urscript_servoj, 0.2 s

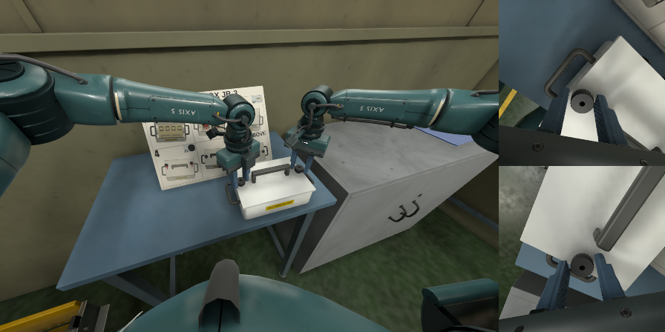R joints 104 44 -106 96 -81 82 -93, 487 -217 93, 0 0 -100, 61 80 0, 33. L joints 107 7 -110 85 -71 75 110, 454 -24 90, 0 1 -100, 61 -79 0, 33. Torso joints 410. Base. Head -7 41. Camera 113 -10 445, 75 -9 -66, -12 -99 0
servoj([1.8177, 0.7739, -1.8577, 1.6796, -1.4086, 1.4385, -1.6203]) # right
rq_move(179) # right
servoj([1.8749, 0.1167, -1.9178, 1.4806, -1.2316, 1.3091, 1.9170]) # left
rq_move(179) # left
set_torso([0.410])
set_base([0.000, 0.000, 0.0000])
set_head([-0.1205, 0.7204])

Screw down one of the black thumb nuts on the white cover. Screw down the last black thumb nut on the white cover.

servoj([1.8122, 0.7750, -1.8478, 1.6780, -1.4103, 1.4449, -2.1095]) # right
servoj([1.9161, 0.1031, -1.9676, 1.4858, -1.1871, 1.2678, 2.3949]) # left
set_torso([0.409])
set_base([0.000, 0.000, -0.0004])
set_head([-0.1232, 0.7201])
